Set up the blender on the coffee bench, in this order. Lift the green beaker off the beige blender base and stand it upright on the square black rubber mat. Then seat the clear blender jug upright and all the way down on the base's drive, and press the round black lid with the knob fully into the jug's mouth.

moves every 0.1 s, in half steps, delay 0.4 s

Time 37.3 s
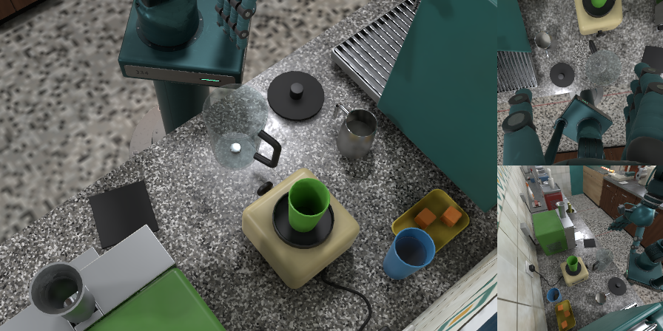C565 R512677402517596478412504452126t500424645i535574647m512574647r488574647l465574647

hold
R509506496499498498500t500503500i500496500m500496500r500496500l500496500
R522516489498494493500t500504500i500495500m500495500r500495500l500495500
R538530481495488488500t500504500
R552542475492484483500t500504500i500496500m500496500r500496500l500496500
R562552461487486478500i500496500m500496500r500496500l500496500
R561560442483494473500t500503500
R544566423478506475500t500503500
R519566408472518480500t500502501
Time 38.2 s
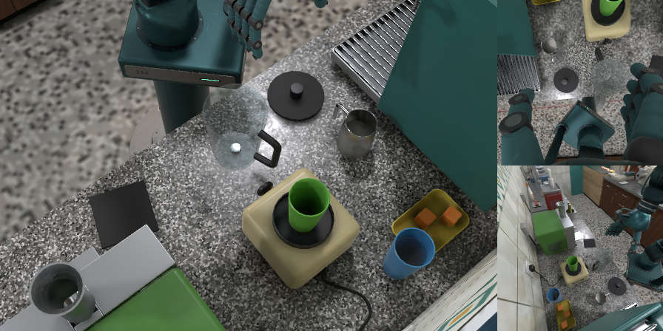C565 R519683398526594476417509445121t500429645i535568647m512568647r488568647l465568647

R494562407471522486500t500512503i500496501m500496501r500496501l500496501
R476554413469522494500t500501499i500500499m500500499r500500499l500500499
R468548425469518500500t500505500i500498500m500498500r500498500l500498500
R471544440468514502500t500512502i500496501m500496501r500496501l500496501
R478538457472508503500t500499499i500501500m500501500r500501500l500501500
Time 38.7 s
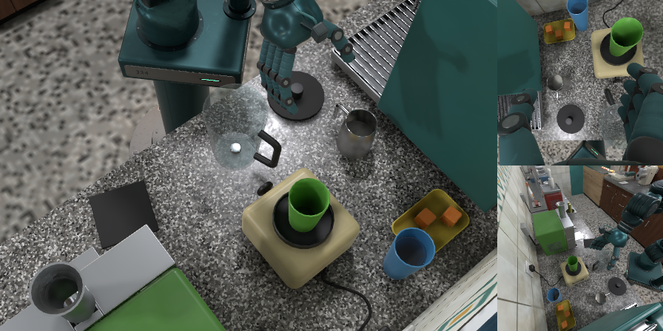C565 R528701376540580455415514449111t500435646i535563647m512563647r488563647l465563647

R489530470476502504500t500496498
R496520482485498502500
Ri500502499m500502499r500502499l500502499
R500502500498500501500
hold
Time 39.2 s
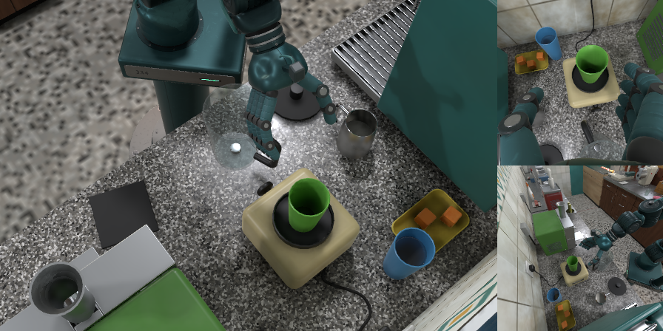C565 R523710363535568436411502454106t500438646i535563647m512563647r488563647l465563647

R500500500
R499500496t500503500i500498500m500498500r500498500l500498500
R501500482t500507500i500494500m500494500r500494500l500494500
R503502466t500510500i500491500m500491500r500491500l500491500
R506510448i500494500m500494500r500494500l500494500
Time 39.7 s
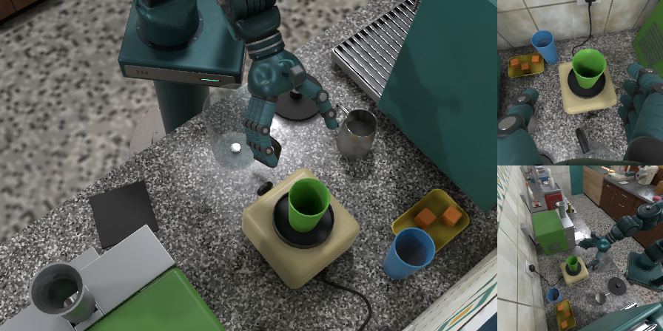C565 R523711363535566434412500453113t500434644i535564646m512564646r488564646l465564646

R508524440t500507502i500498501m500498501r500498501l500498501
R509554453t500496500i500498500m500498500r500498500l500498500
R508578471t500499500i500495500m500495500r500495500l500495500
R510582480t500501499i500496500m500496500r500496500l500496500
R510574480t500504499i500497500m500497500r500497500l500497500
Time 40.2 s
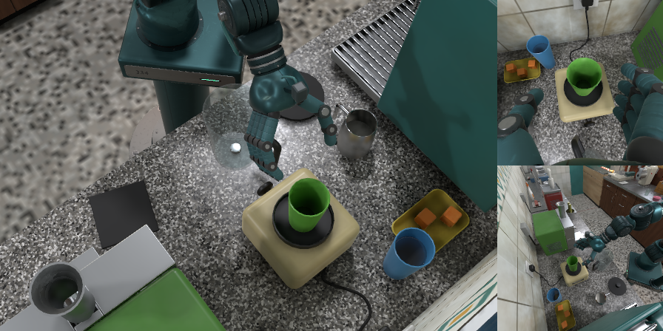C565 R524714351535567434412500453097t500442645i535557647m512557647r488557647l465557647

R510558478t500505500
R511544476t500505500i500498500m500498500r500498500l500498500
R512530478t500516500i500493500m500493500r500493500l500493500
R509522484t500502500i500499500m500499500r500499500l500499500
R504510493t500507500i500497500m500497500r500497500l500497500
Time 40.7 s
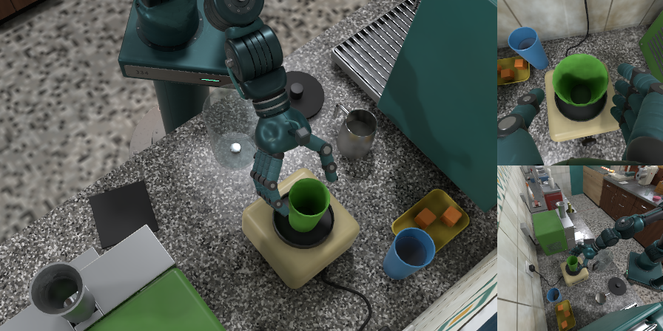C565 R527732346535566434412500453092t500443644i535553647m512553647r488553647l465553647

Rt500495500i500503500m500503500r500503500l500503500
hold
R500500500
Rt500500499i500499500m500499500r500499500l500500499
Rt500505500i500496500m500496500r500496500l500496500
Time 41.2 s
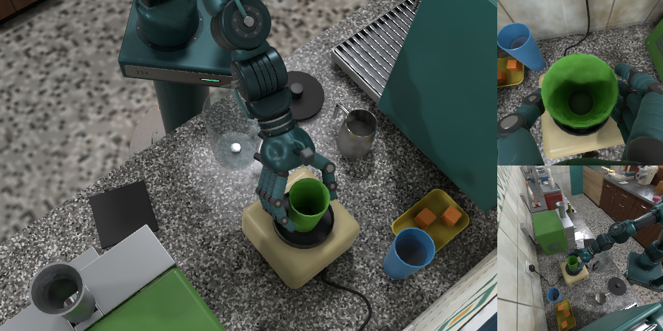C565 R529737343535566434412500453087t500447645i535551647m512551647r488551647l465551647

Rt500509500i500492500m500492500r500492500l500492500
Rt500511500i500490500m500490500r500490500l500490500
Ri500488500m500488500r500488500l500488500
Rt500507500i500488500m500488500r500488500l500488500
Rt500505500i500489500m500489500r500489500l500489500
Rt500506500i500495500m500495500r500495500l500495500
Rt500508500i500496500m500495500r500496500l500495500
Rt500502500i500500499m500499500r500500499l500501500
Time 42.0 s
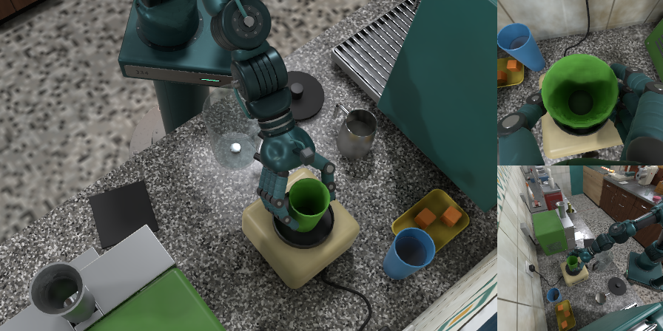C565 R529737343535566434412500453066t500456645i535540647m512540647r488540647l465540646

Rt500504499i500499499m500498499r500498499l500499500
Rt500507498i500498499m500496499r500496499l500499499
Rt500507499i500498500l500498500
R500488500500502500500t500508499i500497500m500494499r500494500l500497500
R498472499500504500500i500497500m500493499l500497500
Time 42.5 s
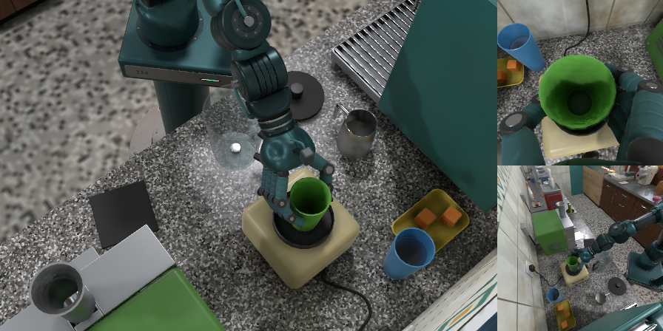C565 R529737343535566434412500453057t500459645i535532646m512535647r488534646l465532646

R485458502500506500500t500508499r500493499
R463452507500508500500i500498500m500493499r500493499l500498500
R435460511500510500500
R409480515500512500500
R394496515500514500500
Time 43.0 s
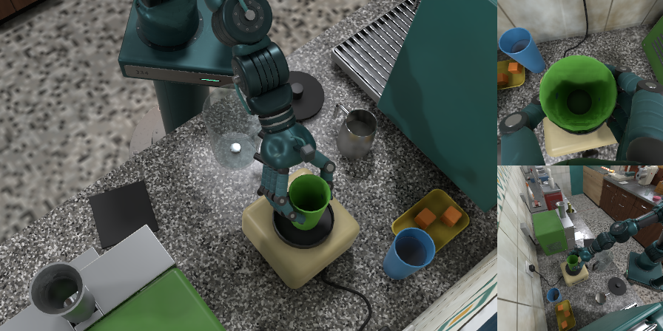C565 R526730343533566433410500456055t500460644i535529646m512534646r488533647l465530646

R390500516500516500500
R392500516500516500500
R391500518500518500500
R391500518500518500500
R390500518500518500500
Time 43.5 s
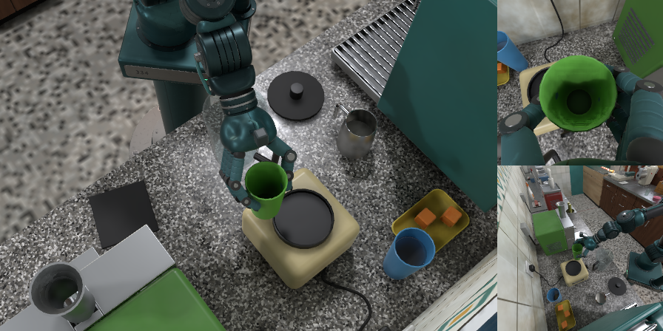C565 R501726346525566429406500467055t500460644i535528646m512534646r488533647l465529646

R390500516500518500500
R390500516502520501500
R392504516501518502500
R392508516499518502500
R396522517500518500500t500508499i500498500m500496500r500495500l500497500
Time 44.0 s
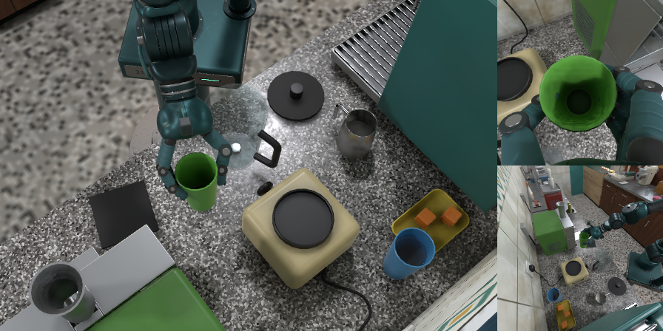C565 R472726350513566426402501483055t500460644i535528646m512534646r488533647l465529646

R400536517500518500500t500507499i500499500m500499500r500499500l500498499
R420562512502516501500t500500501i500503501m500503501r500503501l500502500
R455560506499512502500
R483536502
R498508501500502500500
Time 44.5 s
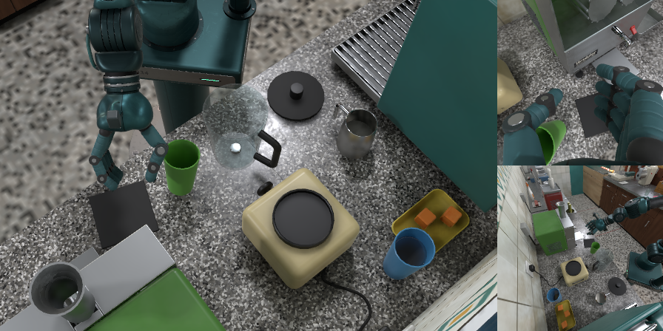C565 R444732354501566425400500498039t500469643i535527646m512527646r488527646l465527646

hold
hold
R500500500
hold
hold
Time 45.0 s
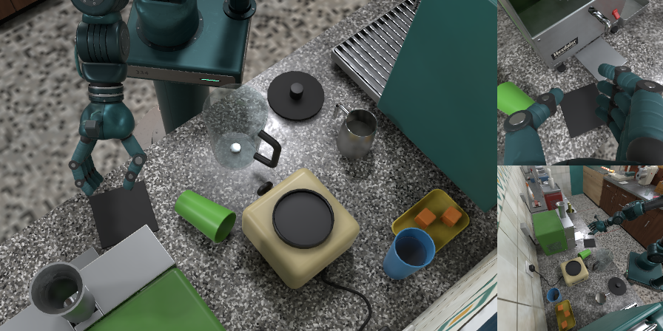C565 R441739355498566425400500502045t500467644i535530647m512530647r488530647l465530646

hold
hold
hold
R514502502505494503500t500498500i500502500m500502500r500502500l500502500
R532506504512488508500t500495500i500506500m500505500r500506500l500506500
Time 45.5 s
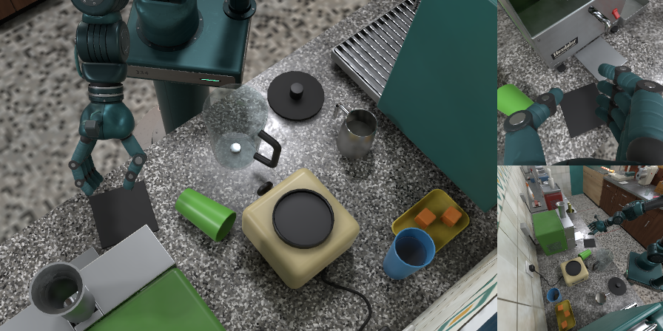C565 R441739355498566425400500502045t500467644i535530647m512530647r488530647l465530646

R546508506521480514500t500492500i500509500m500509500r500509500l500509500
R554512506528472518500t500489500i500511500m500511500r500511500l500511500
R555512504532466519500t500487500i500512500m500512500r500512500l500512500
R551512501535464518500t500486500i500512500m500512500r500512500l500512500
R548510498533466517500t500486500i500512500m500512500r500512500l500512500
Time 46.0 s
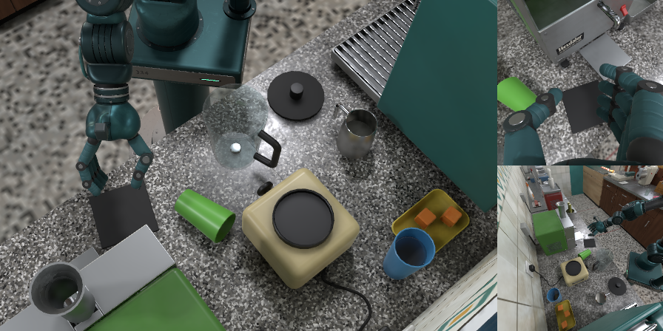C565 R446740356500572431400495494052t500465644i535534647m512534647r488534647l465534646

R549512497531464517500t500486500i500512500m500512500r500512500l500512500
R547512494531462515500t500488500i500509500m500510500r500510500l500510500
R546514490532462513500m500506500
R547514486532462513500l500503500
R547516486532462511500
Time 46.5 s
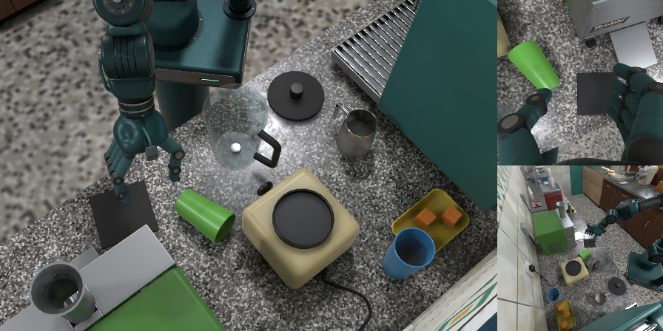C565 R461744357505590457411484457088t500447645i535553647m512553647r488553647l465553647

R548518482532462511500
R549518480530464510500
R547518478527472507500
R543518478526480505500
R534514482518488503500
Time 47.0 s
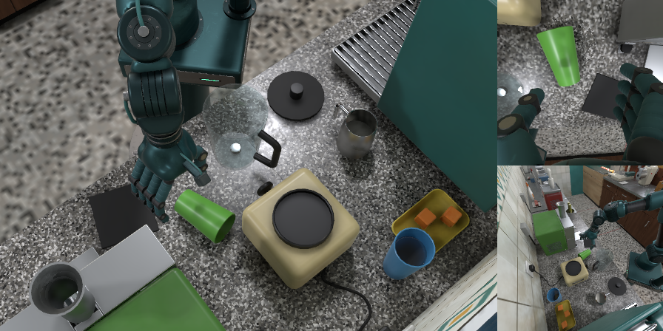C565 R472748354504599484431491428098t500441645i535557647m512557647r488557647l465557647

R523510485512494503500
R513504491
hold
hold
hold
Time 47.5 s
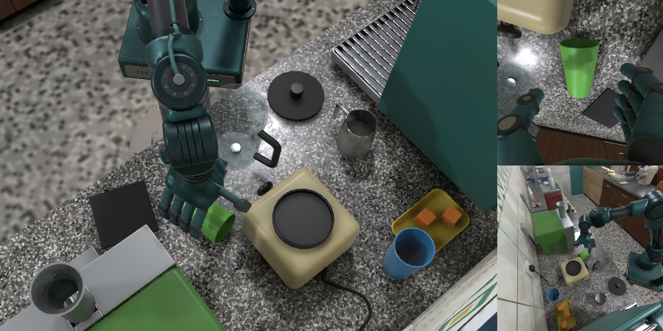C565 R483752349500600504444503417099t500441645i535557647m512557647r488557647l465557647

R499518502t500502500m500499500l500498500
R499538504500502500500t500504500i500496500m500496500r500496500l500496500
R497558503500504500500
R497566503500506500500l500497500
R499566504t500501500i500501500m500501500r500501500l500499500
R501558504t500504500i500500499m500499500r500500499l500498500
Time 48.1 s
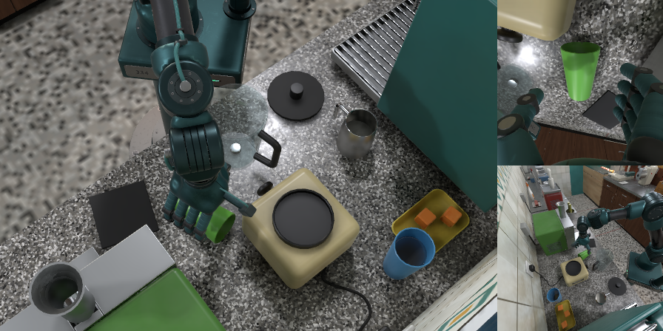C565 R483755350500600504444503417097t500442645i535556647m512556647r488557647l465556647

R499546502t500501500r500499500l500499500
R500532500m500499500r500499500
R500516500t500505500i500498500m500497500r500498500l500498500
Rt500501500i500500501m500499500r500499500l500500501
Rl500501500
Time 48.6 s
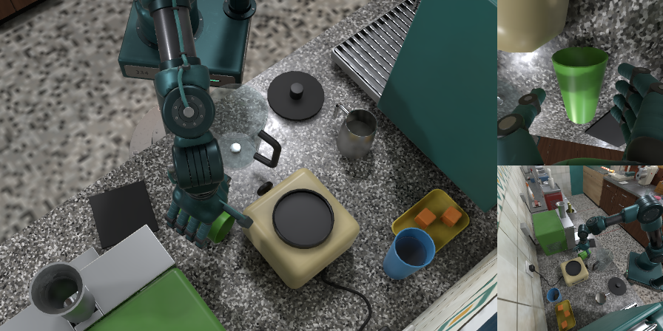C565 R482770351500600505442504419092t500444645i535554647m512554647r488554647l465553647

Rt500499500m500501500l500501500
hold
Rt500502500i500497500m500497500r500497500l500497500
Rt500506500i500494500m500493500r500493500l500494500
Rt500509500i500490500m500490500r500490500l500491500
Rt500510500i500489500m500488500r500489500l500489500
Rt500508500i500489500m500488500r500488500l500488500
Rt500507500i500489500m500488500r500488500l500488500
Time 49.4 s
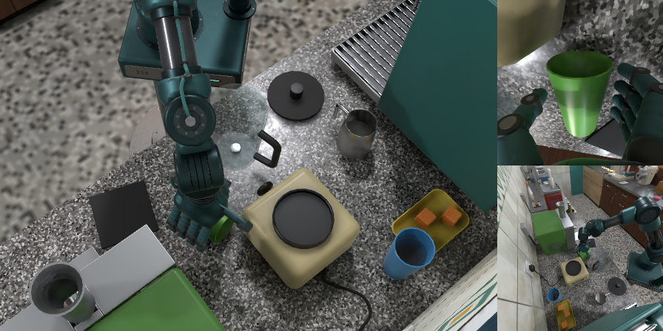C565 R482773351500600504442503419086t500447645i535551647m512550647r488551647l465551647

Rt500506500i500489500m500488500r500488500l500488500
Rt500507500i500489500m500495500r500495500l500490500
Rt500508500i500495500m500495500r500495500l500495500
Rt500501500i500500499m500499500r500499500l500500499
Rt500505499i500499499m500497499r500498499l500500499
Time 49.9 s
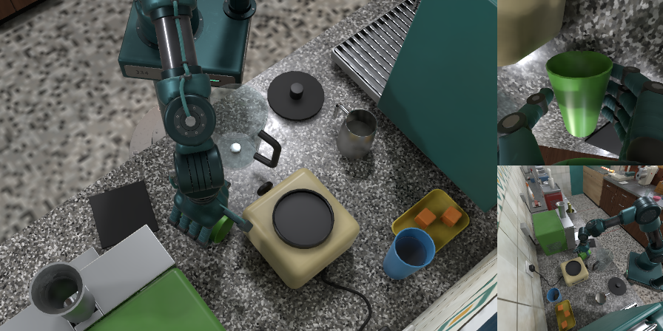C565 R482773351500600504442503419062t500456645i535537647m512535647r488536647l465536647

Rt500509499i500496499m500495499r500497499l500497499
Rt500512498i500495499r500496499
Rm500495499l500496500
R500490500i500494499m500494499r500495500l500496500
R500474500
R499456502498504499500m500493499r500495499
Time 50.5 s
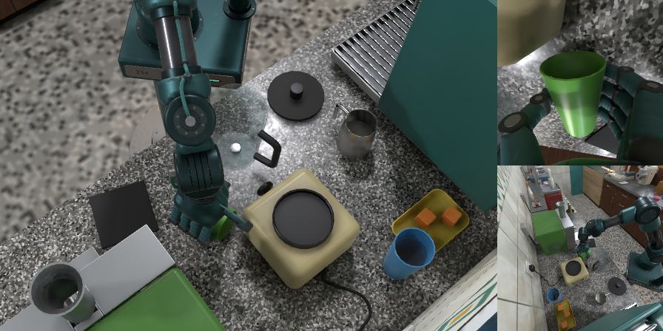C565 R482773351500600504442503419056t500458645i535533647m512532647r488531646l465531646

R499440502492510498500
R495432503485516496500
R490438506474522495500
R481448509467528493500
R474458514465530491500
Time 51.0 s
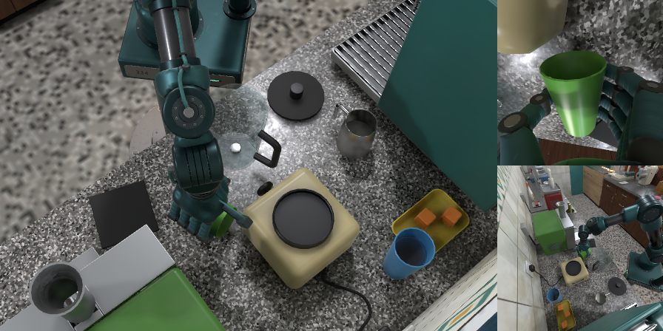C565 R482763351501600500438501422055t500458644i535532647m512532647r488531647l465530647

R469470514468528489500
R464478517466530489500
R462486517466530489500
R460490516466528487500
R461494514466528487500
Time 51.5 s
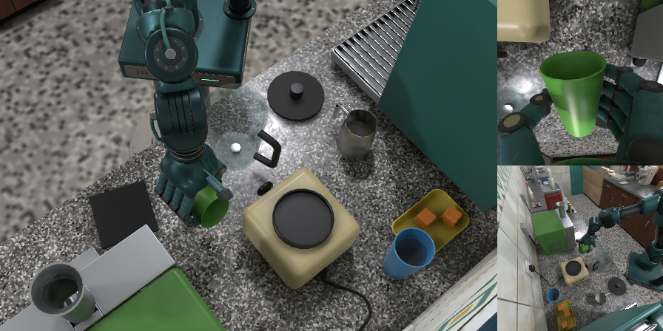C565 R477752353505596474422488439055t500458644i535532647m512531647r488531646l465530647

R461496512466528487500
R460498510465526484500
R459500506465524484500
R460502504463524484500
R460504502462524486500
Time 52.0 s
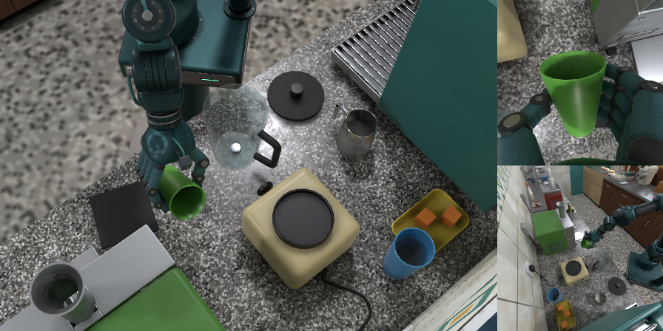C565 R466749356505581442406484469055t500458644i535532647m512531647r488531646l465530647

R457506499460522485500
R457506497460520485500
R454506494460520487500
R450510493458518489500
R449518490456514494500
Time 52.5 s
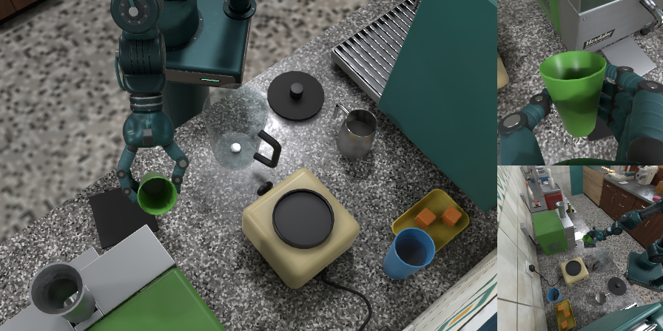C565 R456749356502560420401491491055t500458644i535532647m512531647r488531646l465530647

R447528490457512499500
R457538490462510502500
R471546494472506503500
R486546496482502504500
R492538498
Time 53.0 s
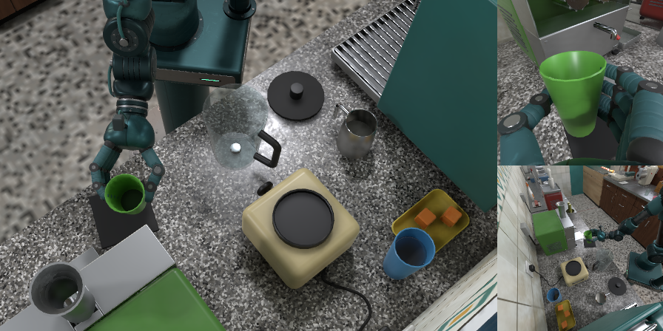C565 R442753353492523403400501508055t500458644i535532647m512531647r488531646l465530647

R498526499
R498512499
R498504499500502500500
hold
Ri500495500m500494499l500496499
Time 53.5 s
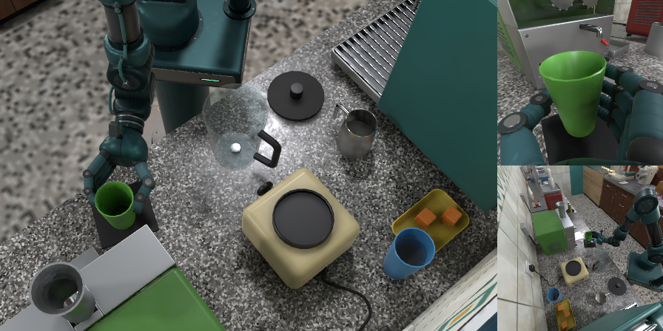C565 R439762353490513401400500510055t500458644i535532647m512531647r488531646l465530647

hold
hold
R500506500
R500510500
R500512500
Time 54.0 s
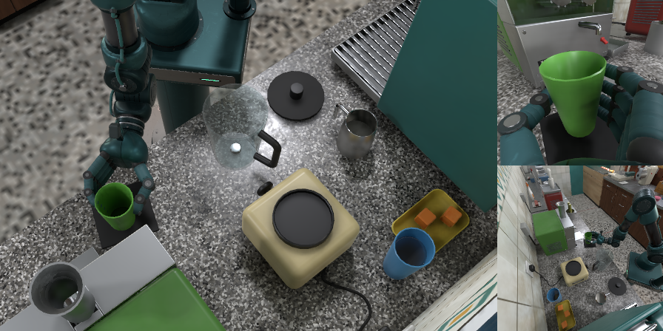C565 R439762353490513401401500510055t500458644i535532647m512531647r488531646l465530646

R500512500
R500512500
R500512500
R500498500
hold
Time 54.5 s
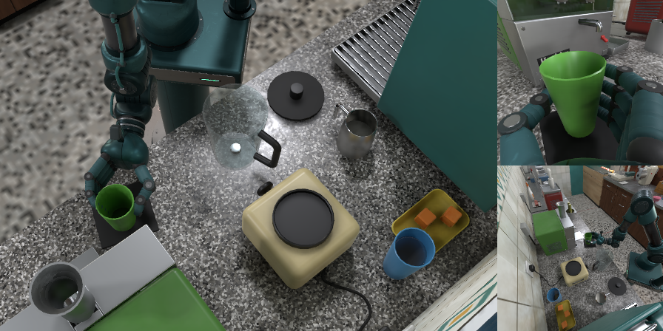C565 R439765353489513401401500511055t500458644i535532647m512531647r488531646l465530646

hold
hold
hold
R500500500
Rt500506500i500497500m500497500r500498500l500498500
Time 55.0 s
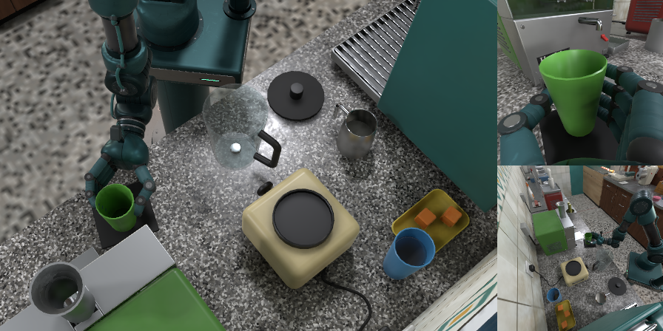C565 R439765353489513401401500511058t500456644i535534647m512533647r488532647l465531646

Rt500501500i500499500m500499500r500499500l500499500
Rt500499500i500501500m500501500r500501500l500501500
hold
Rt500499500i500501500m500501500r500502500l500502500
Rt500499500i500502500m500501500
Rt500495500i500505500m500504500r500505500l500505500
Rt500491500i500511500m500511500r500511500l500511500
Rt500489500i500513499m500514499r500515500l500516500
Rt500488500i500514499m500515499r500515500l500517500
Rt500489500i500512499m500513500r500513500l500514500
Rt500493500m500509500
Ri500504500
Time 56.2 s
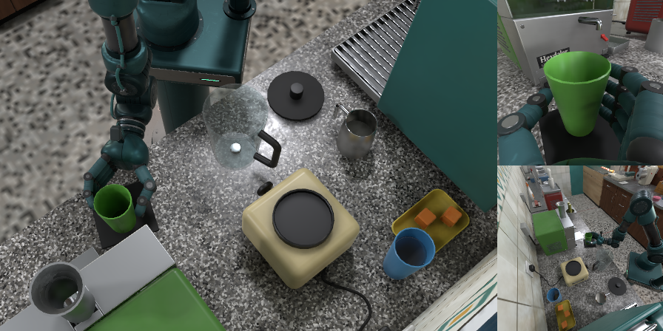C565 R439765353489513401401500511076t500449644i535545647m512543647r488543647l465543647

Rt500499500
Rt500501500
hold
Rt500501500
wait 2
R502482501504500499500t500497500i500503500m500503500r500504500l500504500
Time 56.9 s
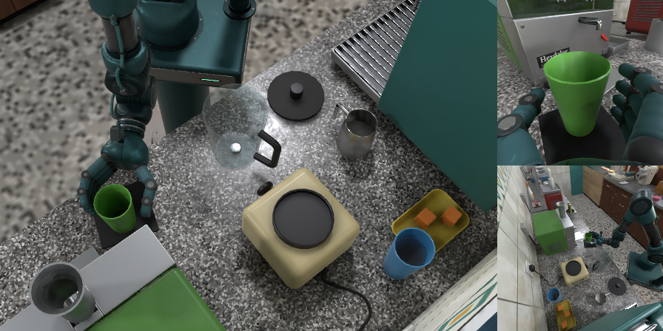C565 R439765353489513401401500511093t500443645i535554647m512554647r488554647l465554647

R501462504509500498500t500494500i500506500m500507500r500507500l500507500
R501440513515500498500t500490500i500510500m500510500r500510500l500510500
R502428517521500497500t500491500i500511500m500511500r500511500l500511500
R504420518528500497500t500488500i500509500m500509500r500512500l500509500
R504416518532500496500t500487500i500509500m500509500r500511500l500510500
R508416525534498497500i500506500l500507500
R513420535536498495500i500505500m500505500r500503500l500505500
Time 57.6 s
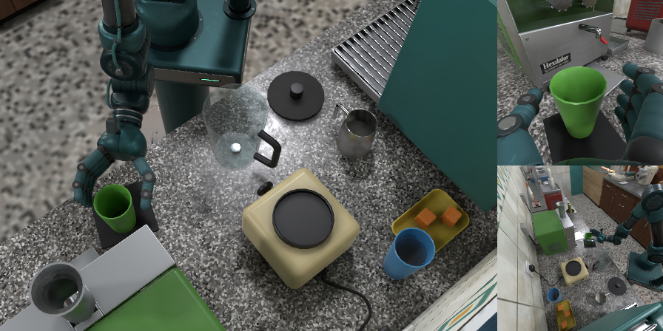C565 R439754354490522403401500510109t500436645i535563647m512563647r488563647l465563647

R519428545536496495500
R525436552538496498500
R535450555536494497500
R545458558534490497500
R557468557534486499500
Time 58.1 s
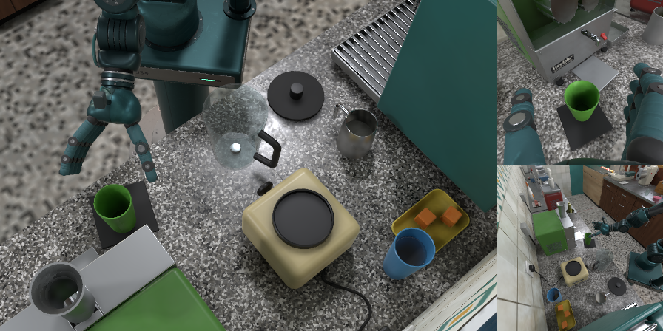C565 R442733362493550414400501509126t500423645i535574647m512574647r488574647l465574647

R570478556531482500500
R585488552523478500500
R595496548513474499500
R600502546504472499500
R600506544502472501500
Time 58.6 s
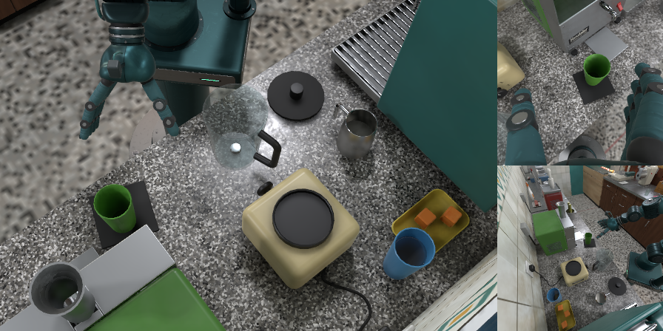C565 R457723380502574433400500497126t500423645i535574647m512574647r488574647l465574647

R592510542500472500500
R582512541501474498500
R566514539501478498500
R553516535500482500500
R538514527500486500500
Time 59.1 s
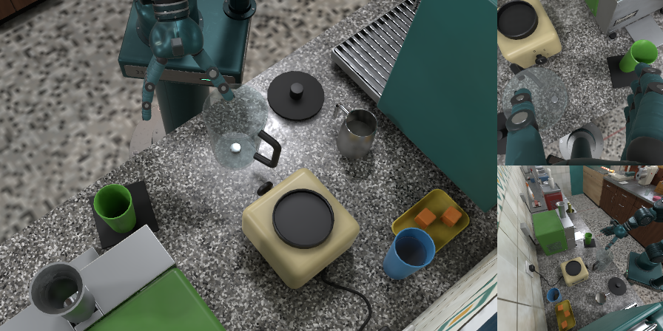C565 R480723391515576437403499476126t500423645i535574647m512574647r488574647l465574647

R527512522502490499500
R517506513
R507502504500498500500
hold
hold
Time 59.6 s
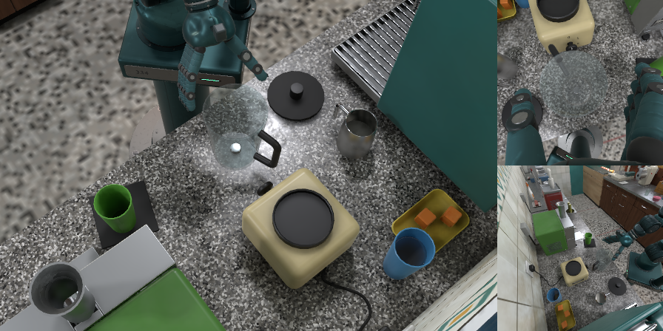C565 R493727399524577441408500462126t500423645i535574647m512574647r488574647l465574647

hold
Rt500498499i500502499m500502499r500502499l500502499
Rt500491494i500510495m500510495r500510495l500510495
Rt500481487i500520489m500520489r500520489l500520489
Rt500477482i500522486m500522486r500524484l500525484
Rt500478482i500520486m500519486r500519486
Rm500512490r500512490l500512490
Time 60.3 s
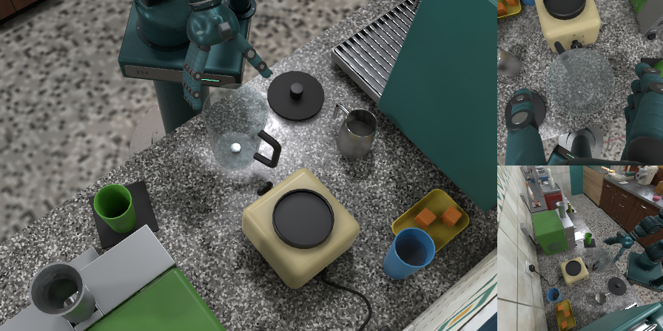C565 R494727400525577441408500461126t500421643i535579645m512579644r488579645l465579645

Rr500506495l500505495
hold
Rt500499500m500499500r500499500
R500510500t500504504i500496502m500495503r500495503l500497502
R501526498t500509507i500492504m500492504r500491505l500493504
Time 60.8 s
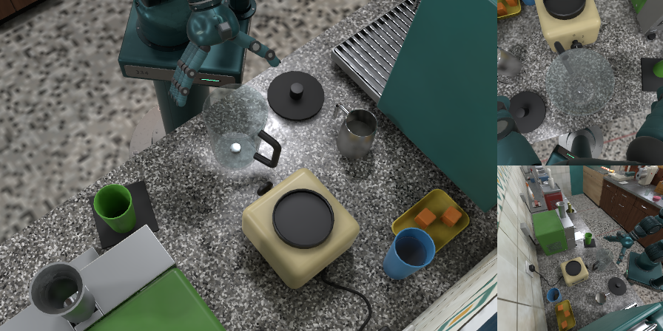C565 R494727400525577441408500461126t500400627i535601630m512601630r488601629l465601629

R503546495t500512510i500489506m500491506r500490506l500490506
R505560489t500513510i500489507m500489507r500489507l500488508
R506562487t500511508i500489507m500489508r500489508l500488508
R506554487t500510507i500490507m500494504r500495503l500493505
R506544487t500504503i500496503m500495503r500496503l500494504
